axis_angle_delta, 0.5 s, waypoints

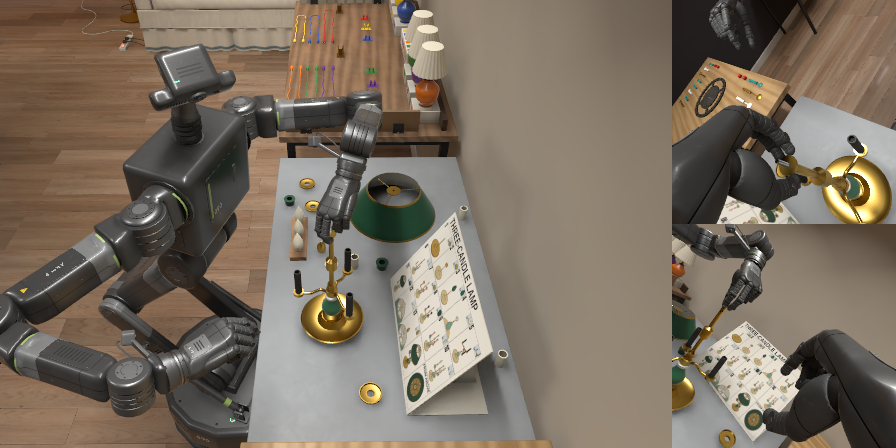R 324 -373 340, 36 54 -76, 42 64 65, 28, tips 15 17 124, 15 76 126, 7 44 74, -10 41 66, -21 39 59. L 373 -33 338, 0 1 -100, 14 99 1, 22, tips 14 -29 124, 24 -65 125, 6 -66 126, -10 -43 56, -22 -42 51. Base. Camera 681 -864 1197, -24 69 -69, 94 33 0

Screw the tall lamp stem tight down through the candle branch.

right position: -0.1 0.0 0.0; rotation: -0.69 -0.56 -0.45 0.1; gripper: 2.7; thumb: 0.0 0.0 0.0; index: 0.0 0.0 0.0; middle: 0.0 0.0 -0.1; ring: 0.0 0.0 0.0; little: 0.0 0.0 0.0
left position: -0.1 -0.1 0.1; rotation: 0.00 -0.01 1.00 58.0; gripper: 2.1; thumb: 0.0 0.0 0.0; index: 0.0 0.1 0.0; middle: 0.0 0.0 0.0; ring: 0.0 0.0 0.0; little: 0.1 0.0 0.1
base: 0.0 0.0 0.0
